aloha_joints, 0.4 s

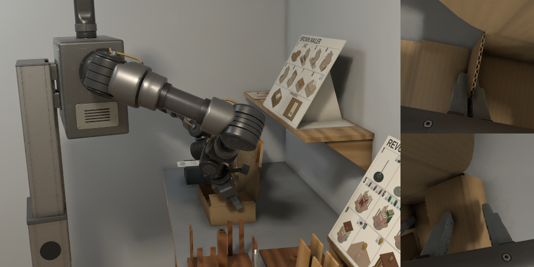R joints 68 29 -114 110 -24 -51 -23, 495 -97 88, 52 29 -81, -14 -90 -41, 43. L joints 61 23 -101 87 -43 -43 -54, 548 132 20, 42 -9 -90, -20 -98 0, 3. Torso joints 850. Base. Camera -111 -1597 711, 30 93 -23, 95 -31 -3
[1.060, 0.403, -1.761, 1.513, -0.746, -0.745, -0.945, 0.03, 1.195, 0.503, -1.990, 1.915, -0.421, -0.894, -0.401, 0.39, 0.850, 0.000, 0.000, 0.000]

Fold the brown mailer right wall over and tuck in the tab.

[1.056, 0.406, -1.771, 1.520, -0.714, -0.761, -0.963, 0.04, 1.206, 0.308, -1.951, 1.794, -0.889, -0.921, -0.077, 0.38, 0.850, 0.000, 0.000, 0.000]
